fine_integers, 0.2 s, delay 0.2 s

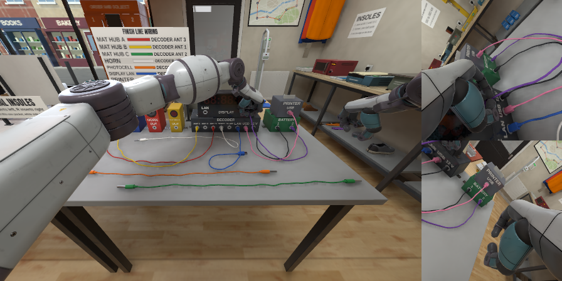R 697 -500 146, 10 -26 -96, 99 0 10, 5, tips 24 40 133, 26 77 136, 9 54 93. L 937 -194 115, 30 1 -95, -13 99 -3, 0, tips 26 -46 133, 28 -66 135, 8 -55 80. Base. Head 0 33. Camera 265 0 398, 84 0 -54, 0 -100 0
69707,-50037,14627,20452,20268,-1656,526,2447,3982,13318,2624,7687,13573,888,5407,9254,93729,-19383,11519,-1882,28265,-206,0,2576,-4614,13278,2845,-6633,13507,846,-5495,7955,0,0,0,0,5773

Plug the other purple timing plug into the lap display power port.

69850,-50049,14514,20458,20279,-1674,523,2438,3990,13317,2636,7725,13555,887,5442,9241,93912,-19144,11389,-1932,28315,-179,0,2654,-6234,12431,3062,-5134,12574,847,-5499,7941,0,0,0,-7,5774
